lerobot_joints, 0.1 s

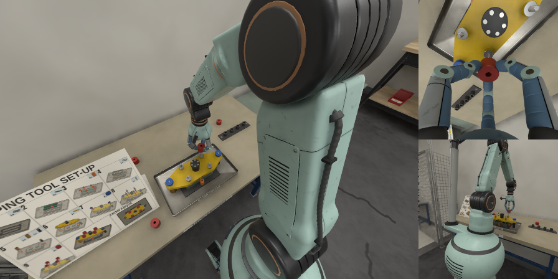R joints 5 9 120 1 44 -16, 386 -35 167, 0 0 -100, 98 18 0, 27, tips 0 -21 146, 18 11 146, -19 11 147. Torso joints 287. Base. Camera 35 166 694, 53 -37 -77, -57 -82 0
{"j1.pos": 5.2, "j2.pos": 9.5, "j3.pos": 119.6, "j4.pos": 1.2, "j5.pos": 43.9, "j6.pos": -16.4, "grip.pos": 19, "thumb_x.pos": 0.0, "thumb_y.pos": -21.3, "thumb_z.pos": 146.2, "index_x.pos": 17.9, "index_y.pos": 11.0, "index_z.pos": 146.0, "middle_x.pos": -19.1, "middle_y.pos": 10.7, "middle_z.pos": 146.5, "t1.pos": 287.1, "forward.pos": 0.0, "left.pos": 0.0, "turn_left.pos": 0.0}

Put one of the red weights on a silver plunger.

{"j1.pos": 4.7, "j2.pos": 10.4, "j3.pos": 120.2, "j4.pos": 1.0, "j5.pos": 42.9, "j6.pos": -15.8, "grip.pos": 8, "thumb_x.pos": 0.0, "thumb_y.pos": -8.9, "thumb_z.pos": 140.2, "index_x.pos": 2.3, "index_y.pos": 3.4, "index_z.pos": 138.1, "middle_x.pos": -2.2, "middle_y.pos": 1.0, "middle_z.pos": 137.7, "t1.pos": 287.1, "forward.pos": 0.0, "left.pos": -0.1, "turn_left.pos": 0.0}
